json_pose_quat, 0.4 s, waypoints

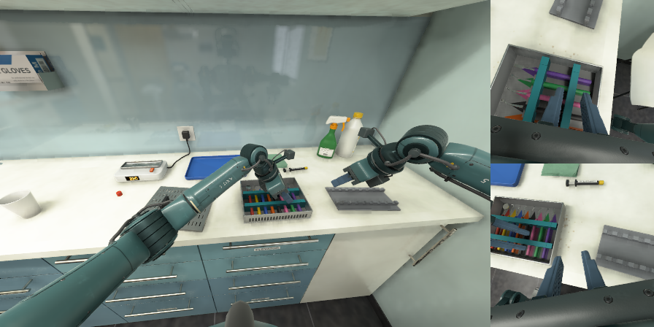R 497 -303 148, 49 23 -84, 43 -90 1, 30. L 520 -156 66, 6 -58 -81, -100 -8 -2, 28. Base. Head -1 34. Camera 118 -3 468, 83 -2 -55, -3 -100 0
{"right": {"position": [0.497, -0.303, 0.148], "rotation": [0.060, -0.936, -0.212, -0.276], "gripper": 0.030}, "left": {"position": [0.520, -0.156, 0.066], "rotation": [0.201, 0.697, -0.649, 0.230], "gripper": 0.028}, "base": [0.000, 0.000, 0.000], "head": [-0.025, 0.587]}

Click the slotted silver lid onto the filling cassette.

{"left": {"position": [0.524, -0.081, 0.096], "rotation": [0.175, 0.768, -0.564, 0.250]}, "head": [-0.023, 0.585]}
